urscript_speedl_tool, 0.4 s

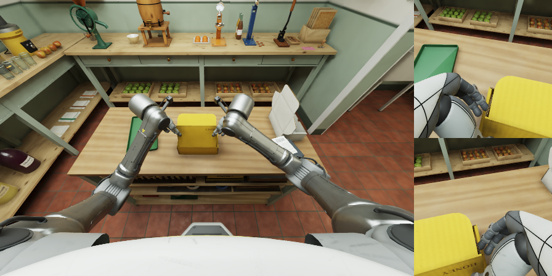R 49 523 441, -55 83 -11, 51 44 74, 37, tips 14 25 134, 25 78 135, 6 79 135, -12 80 131. L -147 522 443, 55 83 -11, 50 -43 -75, 41, tips 14 -22 134, 26 -80 135, 7 -80 135, -11 -43 72. Base. Head 0 52. Camera 1475, 0 79 61, 100 0 0

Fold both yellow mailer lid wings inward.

speedl(in_tool([0.015, 0.058, 0.040, -0.02, 0.01, -0.09]), a=5) # right
rq_move(150) # right
set_thumb([0.001, 0.005, 0.000]) # right
set_index([-0.001, 0.005, -0.001]) # right
set_middle([0.000, 0.003, -0.001]) # right
set_ring([0.000, 0.003, 0.000]) # right
speedl(in_tool([0.011, -0.060, 0.041, 0.02, -0.01, 0.09]), a=5) # left
rq_move(147) # left
set_thumb([0.001, 0.004, 0.000]) # left
set_index([-0.001, -0.006, 0.000]) # left
set_middle([0.000, -0.005, 0.000]) # left
set_ring([0.000, 0.000, 0.000]) # left
set_base([0.000, 0.000, 0.000])
set_head([0.00, 0.00])
